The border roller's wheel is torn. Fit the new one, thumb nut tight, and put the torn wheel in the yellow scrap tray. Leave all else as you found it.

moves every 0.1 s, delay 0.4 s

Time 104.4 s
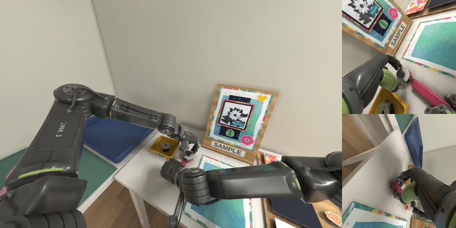C531 R505619321527587542415500553021t515529624i524564625m506564625r490543556l478542551e585554278 L521614345499600500413499451043t515482624i524425625m506424625r490460566l479461559e428538329

L501499499500447500500
L500499499500451501500t500496500i500504500m500504500e547500502
L500499498499458501500t500497500i500504500m500504500
L500499499500468501500t500497500i500504500m500504500
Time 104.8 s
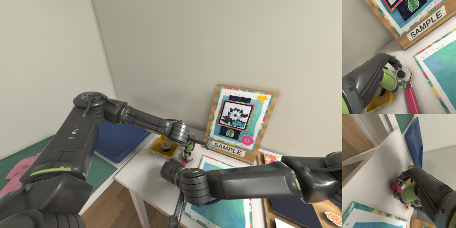C531 R505619321527587542415500553021t515529624i524564625m506564625r490543556l478542551e585554278 L522614346500600499463499407043t515482624i524425625m506424625r490460566l479461560e439545333

L501499499500479501500t500497500i500504500m500504500
L501499498500488500500t500497500i500504500m500504500
Lt500497500i500504500m500504500
L500499499t500497500i500504500m500504500
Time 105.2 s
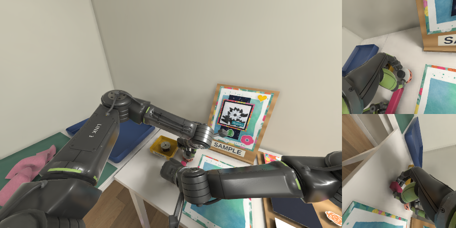C531 R505619321527587542415500553021t515529624i524564625m506564625r490543556l478542551e584553278 L521614346500600500535500406033t515478624i524430625m506429625r490460566l479461560e457544335

Lt500502500i500504500m500505500
Li500499500m500505500
Lt500499500i500501500m500500499
L500499499500505500500t500492499i499503499m500501499r500500499l500500499
